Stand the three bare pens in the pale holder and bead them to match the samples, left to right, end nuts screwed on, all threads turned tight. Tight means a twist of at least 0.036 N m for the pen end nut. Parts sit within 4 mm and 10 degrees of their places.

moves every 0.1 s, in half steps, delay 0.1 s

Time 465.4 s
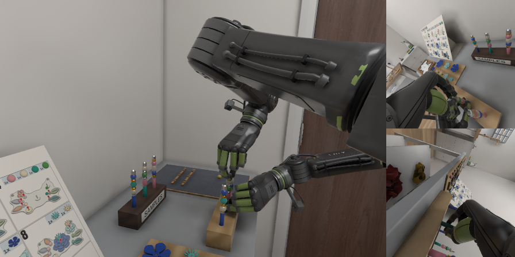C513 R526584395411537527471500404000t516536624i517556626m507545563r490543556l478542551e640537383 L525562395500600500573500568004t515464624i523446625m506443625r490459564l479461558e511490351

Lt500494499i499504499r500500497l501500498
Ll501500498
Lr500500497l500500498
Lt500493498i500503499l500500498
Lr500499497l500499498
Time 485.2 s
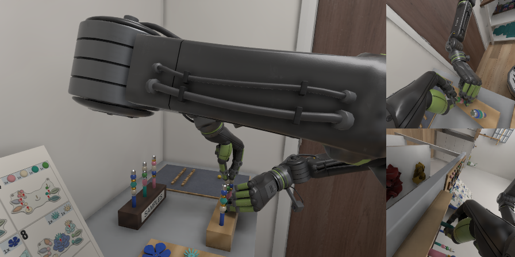C513 R525584395411537527470500404000t516535624i517556626m507545563r490543556l478542551e640537383 L524562395499600500420500440002t516462624i523448624m506443625r490458556l478458551e482499312

L503498500499598498500e531518581
L504498502499606498500
L504498502498608497500e555512596
L506498501496608498500
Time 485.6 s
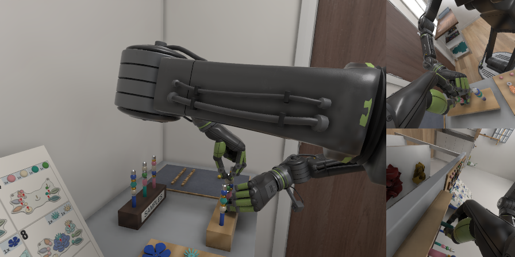C513 R526584396411537527470500404000t516535624i517556626m507545563r490543556l478542551e641537383 L523562396499600501401499511002t515462624i523448625m506443625r490457556l478458551e488503327

L506498501497608500500e569506588
L506498498497596500500
L506496498497572500500
L503496498497544500500
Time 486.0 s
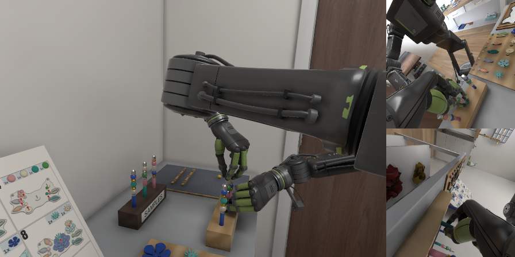C513 R526584396411537527471500404000t517535624i517556626m507545563r490543556l478542551e641537383 L524562396500600501435500576002t515462624i523448625m506442625r490457556l478458551e500504344

hold
L503498498498504501500
hold
hold
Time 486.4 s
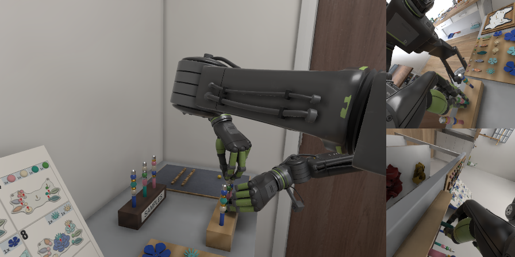C513 R526584395411537527471500404000t517535624i517556626m507545563r490543556l478542551e641537383 L524562396501600500446500584002t514462624i523448625m506442625r490457556l478458551e504504347

L503496498500498500500t499495498m500504498
L503496498500496500500t500499500i500501500m500501500
L503498498500492500500t500502500i500498500m500498500e502492499
L503498498500486500500t500504500i500495500m500496500e498498497
